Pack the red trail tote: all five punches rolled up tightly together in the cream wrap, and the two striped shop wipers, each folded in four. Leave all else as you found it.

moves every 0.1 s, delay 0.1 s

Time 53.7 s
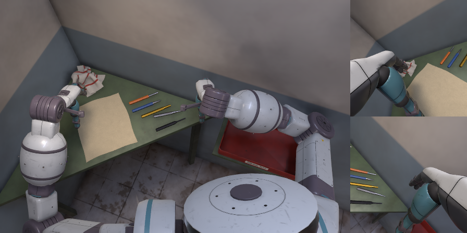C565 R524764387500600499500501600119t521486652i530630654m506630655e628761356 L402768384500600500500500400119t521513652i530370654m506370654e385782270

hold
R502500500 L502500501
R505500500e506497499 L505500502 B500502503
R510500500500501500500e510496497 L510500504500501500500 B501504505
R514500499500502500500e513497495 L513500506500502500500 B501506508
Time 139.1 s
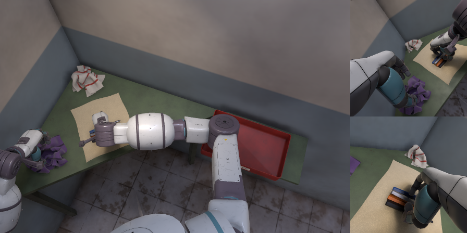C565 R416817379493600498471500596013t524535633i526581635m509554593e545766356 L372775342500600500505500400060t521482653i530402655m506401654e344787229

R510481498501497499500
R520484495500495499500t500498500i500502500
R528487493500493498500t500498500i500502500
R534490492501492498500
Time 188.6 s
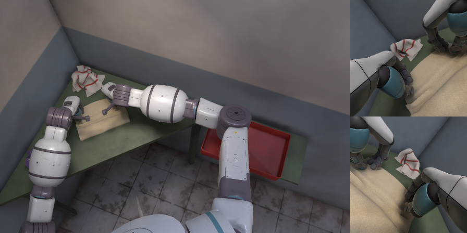C565 R425816416499600502441497581010t521544653i529575654m506575655e553754361 L387816400499600502518502402006t522454653i530428655m506426655e371797266

R501502499t500503500i500496500m500495500 L500502498t500496500i500505500m500506500
Rt500503500i500496500m500495500 Lt500496500i500505500m500505500
Rt500503500i500496500m500495500 Lt500496500i500506500m500506500
Rt500503500i500496500m500495500 Lt500495500i500506499m500506500
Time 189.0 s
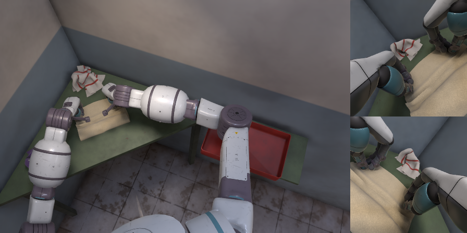C565 R425816416499600502441497581000t522549653i529570654m506569655e553754360 L387816399499600502518502402000t522449653i530433655m506433655e371797265

Rt500503500i500495500m500495500 Lt500494498m500502499
Rt500504500i500495500m500495500 Lt501484494i499512495m500505497
Rt500505500i500494500 Lt503475490i498518493m501507496
Rt500503499i500497499m500499499 Lt503475490i498518492
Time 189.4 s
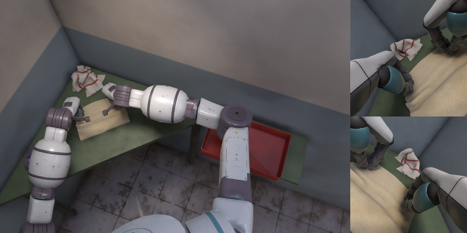C565 R425816416499600502441498581000t522551653i529566655m506563655e554754360 L387816399499600502518502402000t521447653i530435655m506438654e371797265

Rt501512496i500490497m500496498
R501501500t502521492i499485494m501493496 L500500499501500500500i501519492
R501499499501500500500t503527490i499483493m501491496 L500498499501500501500m500507496
R501494498502500501500 L500494498502500501500
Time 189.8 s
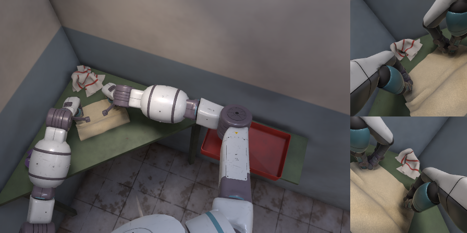C565 R425815416499600502441498581000t521551654i530564655m506560654e554754360 L387816399499600503518503402000t520446653i528435655m506438654e371797265

R501490498503500501500t503525490 L501490498502500501500
R502488497503500501500 L502489496502500501500m501506497e494498497
R501489496502500501500i499482492 L502489497502500501500
R500491497502500501500 L501491497502500501500
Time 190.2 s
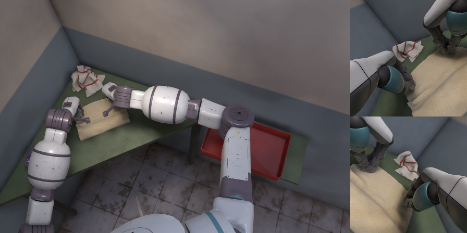C565 R426812415498600506441494581000t521553654i530564655m506559654e556753360 L387813399498600505518506402000t521445653i532436655m506439654e370797264

R500493499t500498499i500501499m499505500e503495501 L501493499502500500500t501503500i498500499m500497500
R501497500i500501500 L501496499501500500500
Ri500501500m499504501 Lt500501500
R500501499500500500500t500503499i500497499m500501500 Lt502488496i499509497m500503499
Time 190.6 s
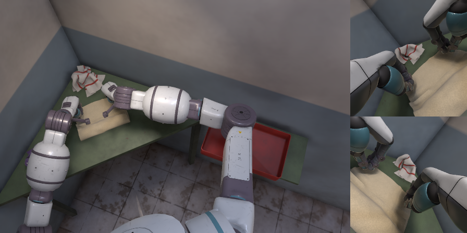C565 R426809414497600508441492580000t521551653i530566655m506563654e557752361 L388810398497600508518508402000t521448653i530434655m506437654e369797263

Rt501506498i500496498m500499499 Lt501492498i499507498m500502500
Rt502514495i499490496m501496498 Lt501499499i500503499m500501500
Rt501509497i499493497m500498499 Lt501500499i500501499m500499500
Rt501502500i500498500m500500501
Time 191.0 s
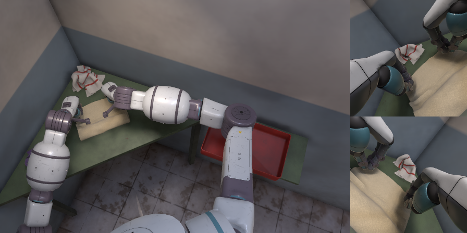C565 R426809414497600508441492580000t520553652i531565655m506563654e557752360 L388810398497600508518508402000t520449653i530435655m506437654e369797263

Rt501501500 Lt501497499i500502499m500501500
Ri500498499 Lm500501500
R499501502t500497500i500503500m500504500 L499501502t501502500i500498500m500496500
R498501503499500500500t500486500i501513501m500517502 L499502504499500500500t500513501i500489501m500486501
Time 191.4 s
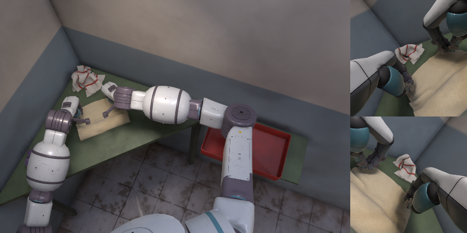C565 R426809414497600508441492580000t520551653i531565655m506564655e557752360 L388810398497600508518508402000t520449652i530434655m506437654e369797263

R497502506t500479500i500520500m500520501 L498502506t501518501i500484501m500480501
R496502508498500499500t500481501i499520501m501512499 L498502508498500499500t500519500i500481500m500487499
R496503508498500499500t500489500i499510499m500508498 L497503509498500499500i500489500m500490500
R495502508498500499500t501496500 L497502509498500499500
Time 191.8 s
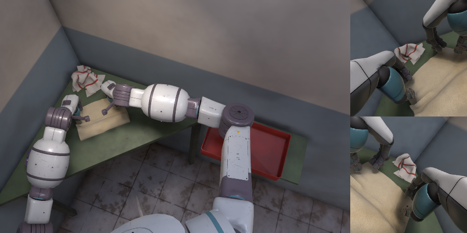C565 R425810417497600506441494581033t520531653i531587656m506582655e555752361 L387811400498600506518506402030t521468653i530416655m506418654e369796265

R496503509498500499500i500499499m500503500 L497503508498500499500t501501501i499500500
R496502509498500499500t501501501 L497502508498500499500
R496503509498500499500t500501500 L496503509498500499500t500499500
R495503508498500499500 L497502509498500499500
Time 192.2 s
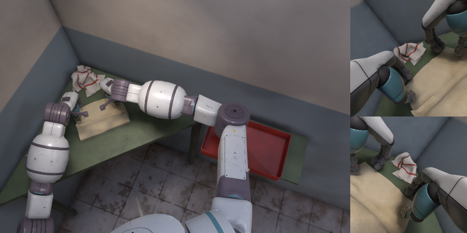C565 R423811420499600502441497581037t521529653i530587655m506586654e551752362 L386812404499600503518503402036t521471654i529414655m506414655e370794269

R496502507498500499500 L498502507498500499500
R497501505 L499502505
R499502503 L499502503
R499504501 L499504501
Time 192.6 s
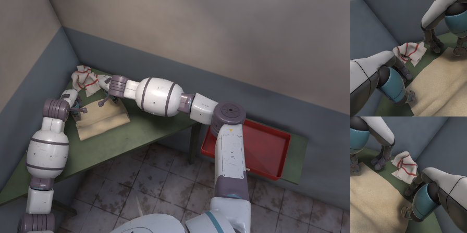C565 R422812423500600500441500581036t521530653i530587655m506586654e547751362 L385813406500600500518500402036t521470653i529414655m506414655e371792272

R500507500 L499507500
R500510500e500501500 L500510499
R500510500 L500509500
R500507500 L500507500
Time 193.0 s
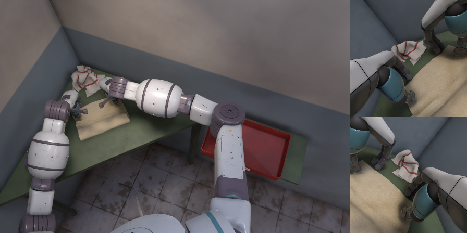C565 R422815423500600500441500581036t521530653i530587655m506586654e547752362 L385816406500600500518500402036t521470653i529414655m506414655e372793272

R500503500
hold
Li501499499
Ri499499500 Lt501501500
Rt501499501
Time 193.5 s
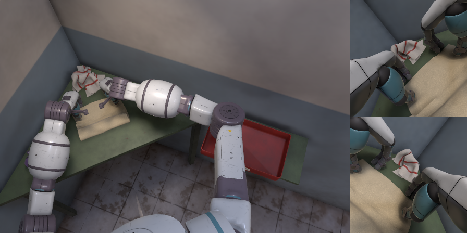C565 R421816423500600500441500581036t521530653i530587655m506586654e547752362 L385816406500600501518500402035t521470653i530414655m506414655e372793272

R501503500501500501500 L500502500501500501500t501501501
R501502500502500501500t501500501i500498500m500499500 L501502500502500501500t500500501m500502500
R501503499t501502500 L501502499t500498501i500503501
R501503498t501510498i500494499m500497499 L500503498t501495499i499502500m500502499
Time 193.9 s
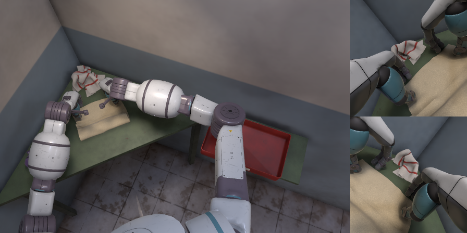C565 R422815423499600501441499581035t521530653i529585655m506586654e547753362 L385816406499600502518502402036t521470653i530413654m506414655e372794271

R501503498t501518495i500489497m500494498 L500503497t502487497i499508499m500505499
R501503498t502520494i500488496m500493498 L500503497t502483495i500510497m500507498
R502501498t502520494i500487496m500493498 L501502497t502481495i500512497m500507498
R502500497m500495499 L501501497t502482495i500512497m500507498
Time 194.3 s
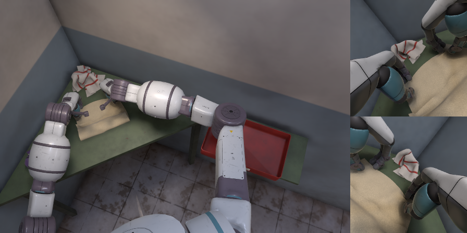C565 R422816422499600502441498581010t523547649i530574652m506580652e548753362 L385817405499600502518502402017t522458651i530421653m506420653e372795270

R502500497i500494499m500496499 L501500497t501488496m500506499
R502500497t500506498i500494499m500496500 L500500497t500492497i500506498m500506499
Ri500493498m500496500 Lt500494498i500506498
Rt501505499i500493498 Lt500496499i500506499m500502500
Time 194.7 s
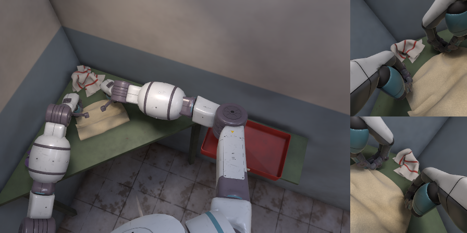C565 R423816421499600502441498581000t523555647i530569651m506574651e550753361 L385817404499600502518502402000t523444647i530430651m506428651e371795269

R500501500t500502500i500495499 Lt498516506i500494503m500494503
Rt500499501i500498500m500501501
Rt500496502i500500501m500502502 Li500493502
Rt500494503i500501501 Lt500507502i500496502
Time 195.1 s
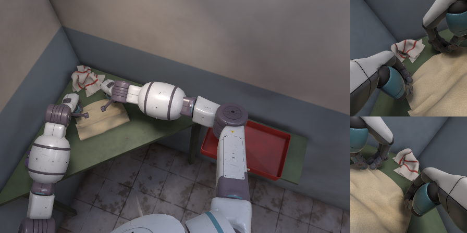C565 R423816421499600502441498581000t522554649i530569652m506571652e550753361 L385817404499600502518502402008t522454652i530426654m506425654e371795269

Rt499494503i500502501 Lt500506501i500499500
Rt499495502m500501501 Lt500506501i500501500
Rt500496501 Lt500506501
Rt500496501i500501501
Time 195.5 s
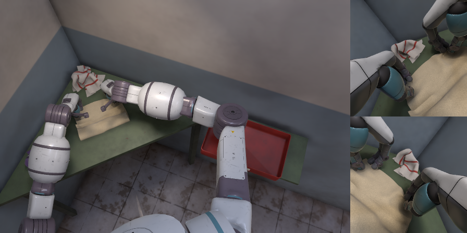C565 R423816421499600502441498581003t522548652i530571653m506573654e550753361 L385816404499600502518502402015t521459653i530423655m506424654e371795269

Ri500501501
Rt500496501
Ri500502500
hold
Lt500505501
hold
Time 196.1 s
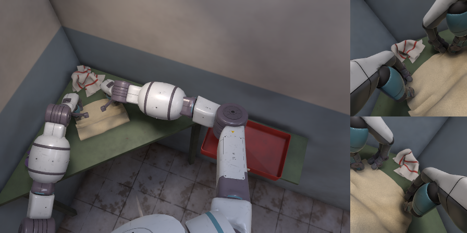C565 R423816421499600502441498581007t522546652i530573654m506574654e550753361 L385816404499600502518502402016t521460653i530424655m506424654e371795269

Rt500500501i500499500 Lt500501501i500502500m500501501
Rt500507498i500494498m500497499 Lt500496500i500505500m500504500
Rt501515495i499489497m500495498 Li500505500m500505500
Rt502519493i499488496m500493498 Lt500495500i500506500m500505500
Rm500495498 Lt500495500i500506500m500505500
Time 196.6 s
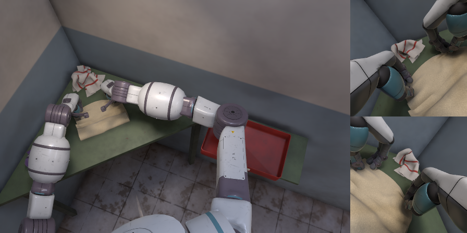C565 R423816420499600502441498581000t522554650i530567652m506570653e550753361 L385816404499600502518502402010t521458653i530429655m506428654e371795269

Ri500490496m500497499 Lt500495500i500506500m500505500
Rt503512495m500498499 Lt500494500i500506500m500505500
Lt500494500i500506499m500505500
Lt500494500i500505499m500505500
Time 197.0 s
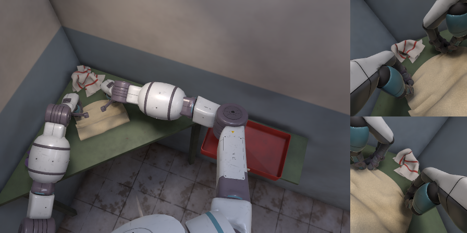C565 R423816420499600502441498581000t521555650i530567653m506566651e550753361 L385816404499600502518502402000t521454654i530435655m506434655e371795269

Lt500493499m500505500
Ri499489496 Lt500495498m500501499
Rm500498500 Lt501486495i499510496m500503498
Rt503512495 Lt503477492i499515494m500505497
Lt503473490i499518493m500507497
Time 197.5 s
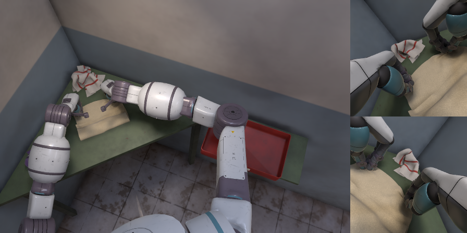C565 R423816421499600502441498581000t521555650i530567653m506566652e550753361 L385816404499600502518502402000t520450653i530438655m506439654e371795269

Rt503513495
Lm501506497
Li494509496
Ri500488496m500498499
hold
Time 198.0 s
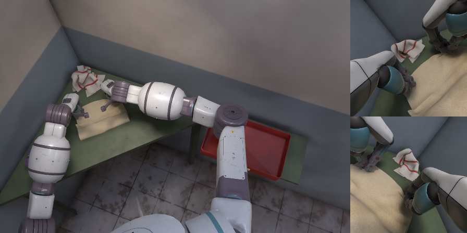C565 R423816421499600502441498581000t521555650i530567653m506565652e550753361 L385817404499600502518502402000t520445652i534444653m506439654e371795269

Rt503514495 Li495511495
hold
Li497513494
Ri499488495m501497499
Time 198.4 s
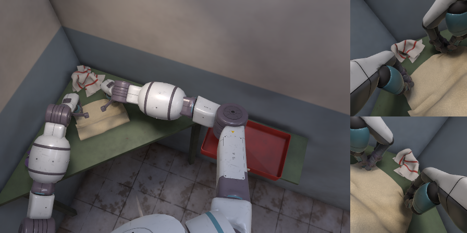C565 R423816421499600502441498581000t521555650i530566654m506565652e550753361 L385816404499600502518502402000t516444652i528441654m505437655e371795269

R500500500501500500500t503515494 L500501500
R500499500 L500500500501500500500
R501496499501500501500i499487495 L500497499
R501493498501500501500 L501494497502500501500
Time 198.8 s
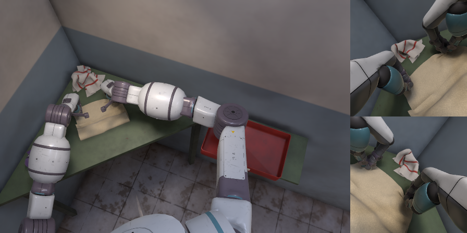C565 R423816420499600503441497581000t521555650i531567654m507564652e550753361 L385816404499600503518503402000t515445652i527441653m505436655e371795268

R501492497502500501500 L501492497502500501500
R501492497 L501493497502500501500
R501493498502500500500 L501494498
R501495499 L501495498501500500500t506504501i503497501m501499500
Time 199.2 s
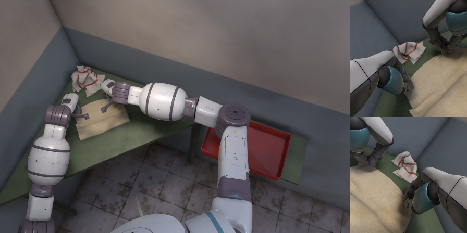C565 R424813420498600505441495581000t521555651i531566654m507564652e552753361 L385813403498600505518506402000t515445652i527441653m505436655e371796267

R501497499 L500497499i504494502m500498500
R500499499500500501500 Lt504505501i503494501m500498500
Lt503504500i502495501
R500501500t502509497i499491497m500499500 L500500500t503502500i501496501
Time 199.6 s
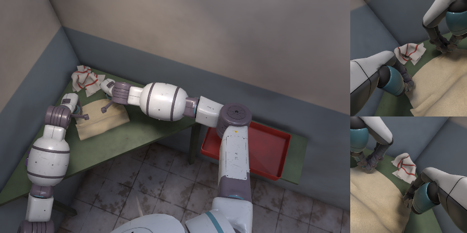C565 R424811419497600506441493581000t521555651i531566654m507564652e553753361 L386812403498600506518507402000t517446652i530439654m505434655e370796267

Rt501501499i499496498m499502501 Lt502499499i501500500m500501499
Rt500495501i499501500m499504502 Lt502495499i500504499m500503499
Ri500501500m500503502 Lt502491497i500506497m500504498
Lt501500500i500498500m500496500
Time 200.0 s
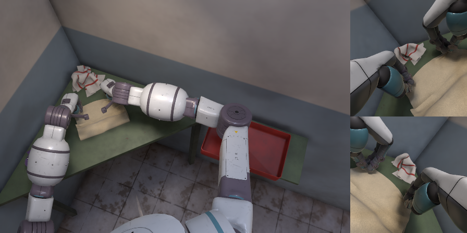C565 R424811419497600506441493581000t521552651i530567654m506566653e553753361 L386812403498600506518507402000t519448651i532436655m505435655e370796267

Rt501502499i500498499m500499499 Lt501518502i501483502m500487501
Rt500497501i500500501m500498500 L500501499500499500500t501528501i501473502m500479501
Rt500499501i500498501m500497500 L500501499499499500500t500526501i500478500m501479500
Rt500499502 L500501499499499500500t500515500i498487499m501485500
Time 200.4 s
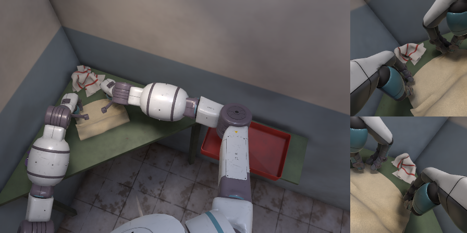C565 R424811419497600506441493581000t521549652i530567655m506567654e553753361 L386812402498600506518506402030t520467653i533415656m505418655e371796267

Rt500501501m500498500 L500500500499499500500
Rt501502500i499498499m500501500 Lt501502500m500498500
Rt502509497i499492497m500497499 L500501500499499500500t501500500
Rt502517494i499487495m500494498 Lt501499500i499501499m500500499
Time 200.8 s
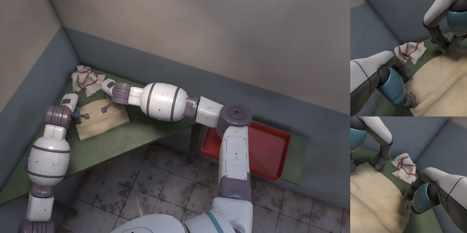C565 R424811419497600506441493581000t521549653i530565655m506565654e553753361 L386812402498600505519505402049t520477653i531408655m506408655e371796267

Rt502515495i499488496m500495498
Rt502508497i499493497m500499499
Rt501502498i500499499m500504500
Rt501487500i501513501m500516502
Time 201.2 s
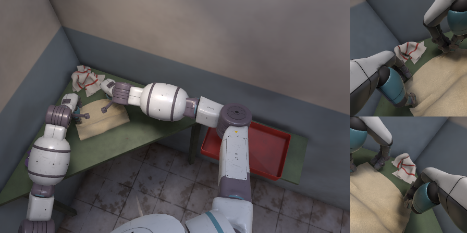C565 R424811419497600506441493581000t520551652i529564654m506562653e553753361 L386813402498600504520505402047t521476653i530409654m506408654e371796267

R500501499t501479501i501526502m500523503
R501501499499501500500t500474501i500528501m500523500
R501501498499501499500i500515499m500514499 L500501499
R501500499499501499500t500492500m500507499 L500501499499500499500
